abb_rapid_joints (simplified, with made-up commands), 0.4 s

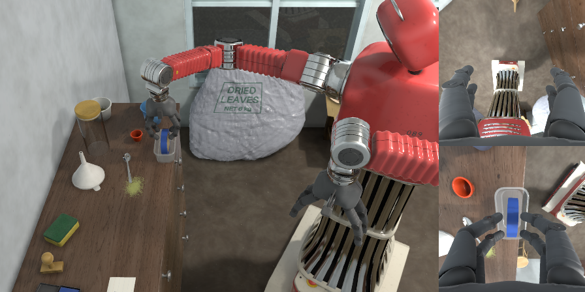R joints -40 69 64 103 -101 106 50, 301 -651 89, 0 0 -100, -54 84 0, 29, tips 19 -23 147, 18 22 147, -18 22 147, -18 -22 147. L joints 121 8 -90 80 -69 97 -16, 505 -44 265, 0 0 -100, 0 -100 0, 126, tips 18 74 147, 18 -74 147, -18 -74 147, -18 74 147. Torso joints 311. Camera 1113 30 1040, -62 -36 -70, -50 87 0
T_ROB_R: MoveAbsJ [-40.5,68.9,64.1,102.5,-101.1,105.7,50.4], v10, fine, tool0;
T_ROB_R: g_MoveTo 29.0;
T_ROB_R: Set_thumb [18.7,-22.6,146.8];
T_ROB_R: Set_index [18.4,22.4,146.7];
T_ROB_R: Set_middle [-18.4,22.3,147.0];
T_ROB_R: Set_ring [-18.4,-22.1,146.5];
T_ROB_L: MoveAbsJ [120.5,7.5,-89.9,80.1,-68.8,96.5,-16.1], v10, fine, tool0;
T_ROB_L: g_MoveTo 126.1;
T_ROB_L: Set_thumb [18.4,74.0,146.6];
T_ROB_L: Set_index [18.4,-74.0,146.6];
T_ROB_L: Set_middle [-18.4,-74.0,146.6];
T_ROB_L: Set_ring [-18.4,74.1,146.5];
Set_torso [311.2];

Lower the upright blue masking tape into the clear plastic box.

T_ROB_R: MoveAbsJ [-40.7,71.7,71.2,101.9,-98.3,112.4,51.2], v150, fine, tool0;
T_ROB_R: g_MoveTo 48.5;
T_ROB_R: Set_thumb [18.7,-31.7,146.8];
T_ROB_R: Set_index [18.4,32.0,146.7];
T_ROB_R: Set_middle [-18.4,32.0,147.0];
T_ROB_R: Set_ring [-18.4,-31.8,146.5];
